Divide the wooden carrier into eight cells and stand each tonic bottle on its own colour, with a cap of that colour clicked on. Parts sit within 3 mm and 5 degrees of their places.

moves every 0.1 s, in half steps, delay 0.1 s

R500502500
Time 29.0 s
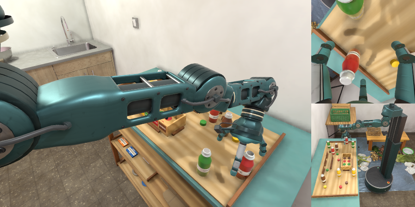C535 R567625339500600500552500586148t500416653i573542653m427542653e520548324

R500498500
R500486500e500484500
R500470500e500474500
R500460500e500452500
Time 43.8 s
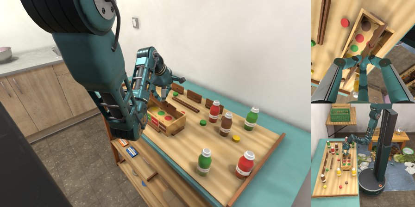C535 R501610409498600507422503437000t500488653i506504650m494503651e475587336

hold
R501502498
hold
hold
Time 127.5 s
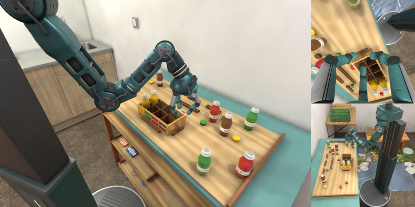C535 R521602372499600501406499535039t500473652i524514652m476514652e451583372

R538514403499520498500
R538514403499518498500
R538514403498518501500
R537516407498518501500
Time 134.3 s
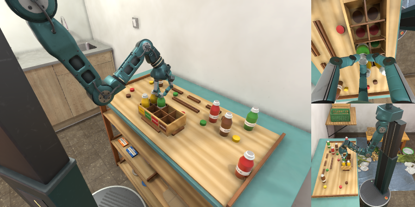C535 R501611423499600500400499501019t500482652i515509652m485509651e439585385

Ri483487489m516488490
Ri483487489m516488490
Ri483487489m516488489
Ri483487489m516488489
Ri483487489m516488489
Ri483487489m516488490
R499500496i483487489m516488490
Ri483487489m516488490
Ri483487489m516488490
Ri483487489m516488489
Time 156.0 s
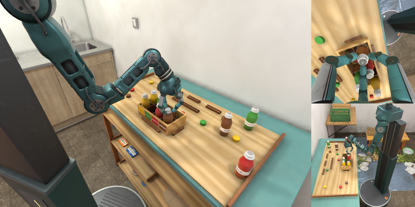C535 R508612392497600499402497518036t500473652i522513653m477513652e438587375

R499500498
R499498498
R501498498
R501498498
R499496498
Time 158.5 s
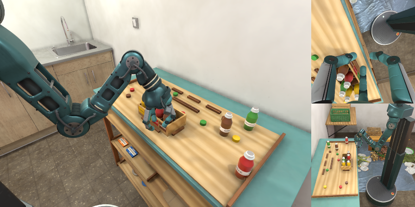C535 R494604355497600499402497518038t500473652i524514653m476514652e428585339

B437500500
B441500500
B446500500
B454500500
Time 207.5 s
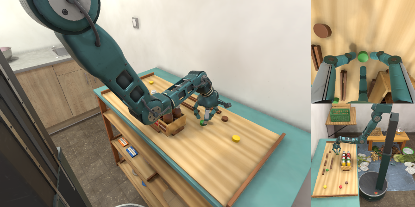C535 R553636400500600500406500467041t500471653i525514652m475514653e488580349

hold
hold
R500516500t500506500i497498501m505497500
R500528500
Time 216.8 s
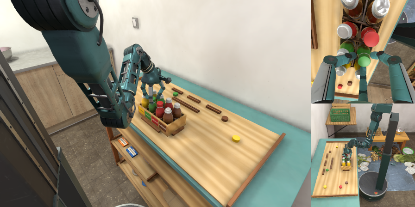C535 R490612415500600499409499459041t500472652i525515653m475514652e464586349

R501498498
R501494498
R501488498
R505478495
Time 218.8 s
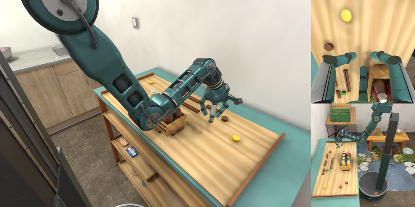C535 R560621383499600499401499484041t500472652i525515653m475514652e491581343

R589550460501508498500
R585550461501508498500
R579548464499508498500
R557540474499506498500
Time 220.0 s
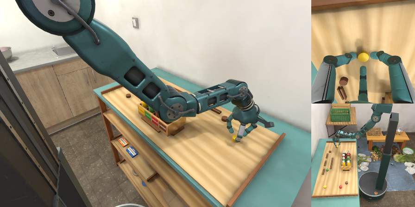C535 R583635372500600500400500492041t500472652i525515653m475514652e506573343

R499524498
R498530499i495497500m504497500
R500522500t500505500i495497499m504497500
R502512499t500505500i495497499m504497500
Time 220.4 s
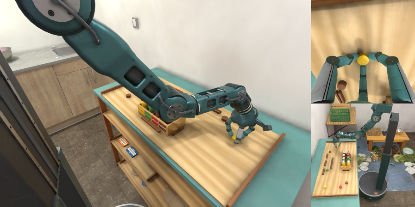C535 R582640372500600500400500492032t500476652i521512653m479512653e506573343

Rt500501500i499499500m501500500
Rt500505497i492495496m508495496
Rt500511494i484491491m516491491
Rt500516492i479488488m521488488
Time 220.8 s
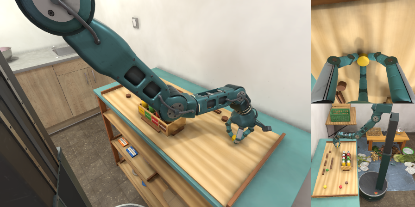C535 R583640372500600500400500492028t500478652i519511652m481511652e506572343

Rt500515493
Ri481489490
hold
R496494499
R488482503
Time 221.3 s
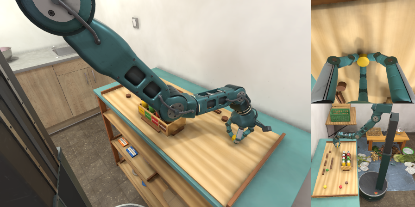C535 R583640372500600500400500492026t500479651i518510652m481511652e506573343

R471470514500498500500
R447458527500494500500
R426452534500492500500
R417450539501492502500
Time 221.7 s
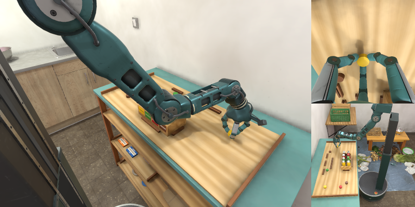C535 R576634376500600500401500490026t500479651i518510652m481511652e500577343

R414452542501492502500
R416452543501492502500
R416452541501492502500
R416452541501492502500
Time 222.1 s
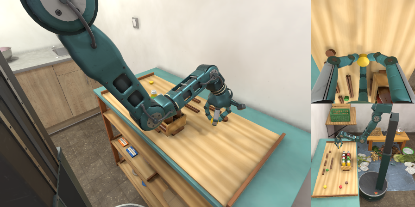C535 R555621386501600500401501483026t500479651i518510652m481511652e486582344

R416452541499492502500
R416452543499490502500
R414454544501490502500
R412458544501492502500
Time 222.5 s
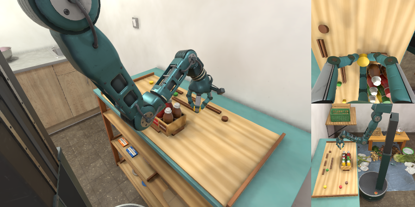C535 R539611395501600500403501477026t500479651i518510652m481511652e481583346

R412468544499492502500
R409482547501492502500
R405494546501490502500
R405500546501490502500
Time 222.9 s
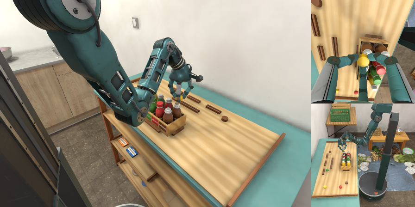C535 R519604405500600500404500471026t500479651i518510652m481511652e475583351

R405500548501490502500
R405500548500490500500
R407502546500492500500
R411504545501492502500
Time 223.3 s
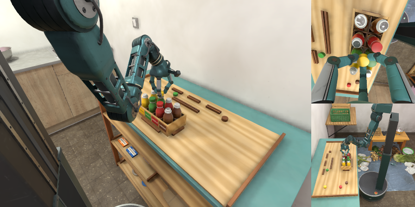C535 R498604416501600500407501464026t500479651i518510652m481511652e467583355

R427504536501492502500
R450506524501494502500
R472506512
hold
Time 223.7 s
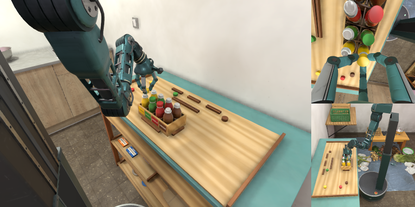C535 R481605425500600500409500459026t500479651i518510652m481511652e461582359

hold
R503500497
hold
R501508498t500525486i468482478m532481477
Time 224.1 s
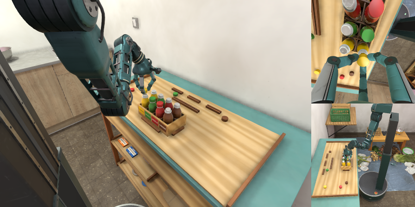C535 R480605425500600500409500459026t500479651i518510652m481511652e461582359

R503520497t500538472i455475456m545474455
R503528497t500541468i453473449m547473448
R503528497502500501500t500541468
R501526496m547473448
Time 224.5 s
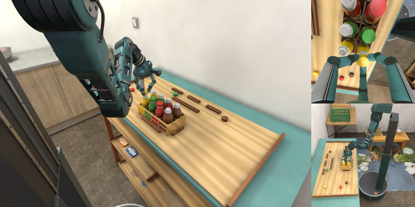C535 R480608425500600500409500459024t500480650i517510651m482510651e461582358

R501526496t500540469
R499526498
R499532498498500499500
R499536498
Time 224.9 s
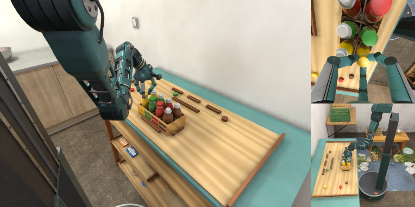C535 R480612425500600502409500459024t500481650i517510651m482510650e461583356

Rm547473450
hold
hold
R501528498
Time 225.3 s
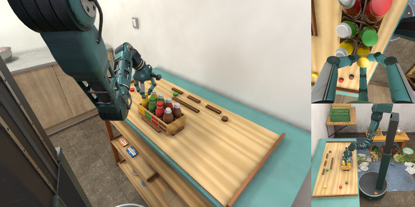C535 R480612425501600502409501459023t500481650i517510650m482510650e461583356

R501522498
R501516498
R501506498
R501498498
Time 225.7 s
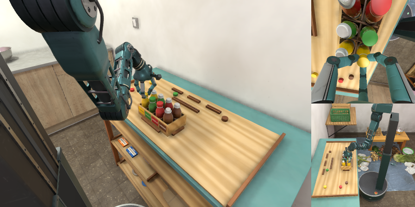C535 R480612425500600501409501459023t500481650i517510650m482510650e461583356

R501492498
R501488496
hold
hold
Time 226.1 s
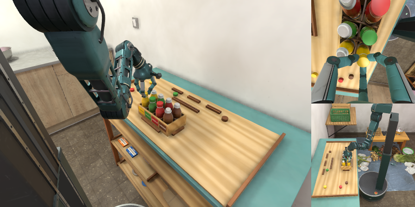C535 R480611425500600500409500459024t500481650i517510650m482510651e461583357

hold
hold
R504504499t500536474i456475457m544475457
R506506498t500532480i460477466m540477466
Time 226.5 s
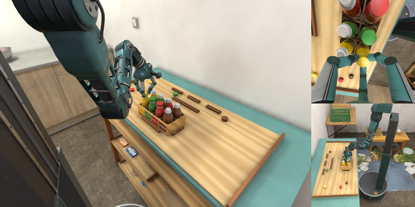C535 R480610425500600500409500459024t500481650i517510650m482510651e461583357

R505508497t500527484i465480473m535480473
R503510497t500522489i471483480m529483480
R501508498t500516493i477487487m523487487
R499504496501500502500t500511496i484491492m515491492
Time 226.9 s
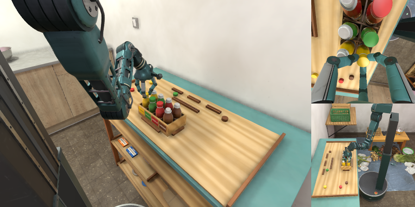C535 R481612425500600500409500459025t500480651i517510651m482510651e461583356

Rt500505499i492496497m507496497
Rt500504499i493496497m507496497
Rt500504499i494497498m506497498
Rt500502499i498499499m502499499
Rt500500499i499500500m501500500
Rt500499500i501500500m499500500
Rt500498500i501501500m499501500
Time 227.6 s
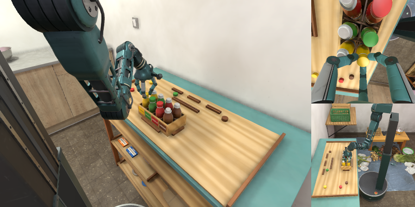C535 R481612425500600501409500459029t500477651i519511652m480511652e461583356

Rt500498500i502501500m498501500
Rt500497500i503502500m497502500
R501502498t500497500
hold
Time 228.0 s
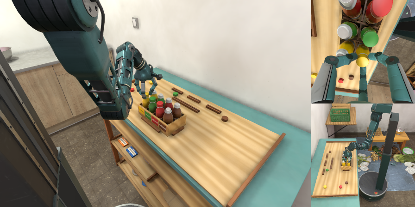C535 R481612425499600500409500459034t500474652i521512652m478513652e461583356

Ri502501500
Rt500499500i502501500m499501500
R501500498
R501498498m499501500
R501496498t500499500
hold
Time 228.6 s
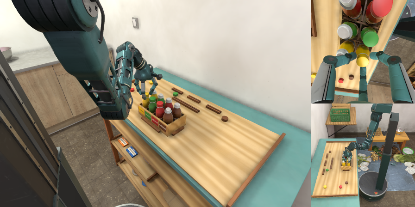C535 R481612425499600500409500459039t500472652i524514652m476514652e461583356

R501494498i501500500
R501488498
R505480497
R515472494
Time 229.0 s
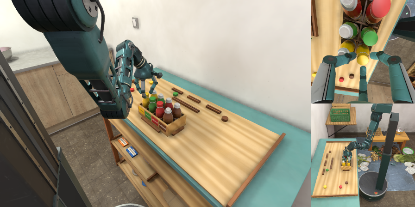C535 R481610425499600500409500459041t500472652i525514652m476514652e462583357

R541470489
R566474484
R588486482500502500500
R601498481
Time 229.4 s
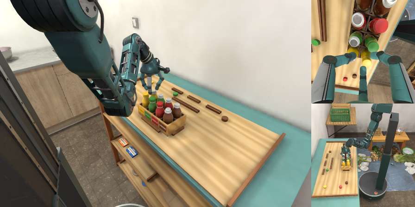C535 R491604423499600501409499459041t500472652i525514652m476514652e465582359

R606504480500504500500
R606508478
R604516478499502498500
R603522481501502498500
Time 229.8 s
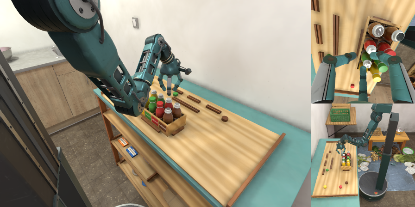C535 R514605419499600500408499461041t500472652i525514652m476514652e474580359

R601526481501502498500
R602526479499504498500
R602526479
R600528479502502499500
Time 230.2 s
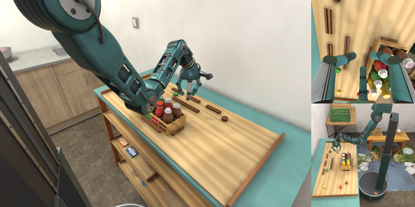C535 R539611415499600500407499463041t500472652i525514652m476514652e486577358

R600528479502502499500
R600526479501504498500
R601526481
R601526481
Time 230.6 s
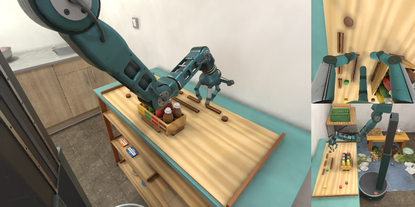C535 R559616411499600500406499465041t500472652i525514652m476514652e495573358

R597526482499502498500
R588524482
R567518486501502498500
R541510491
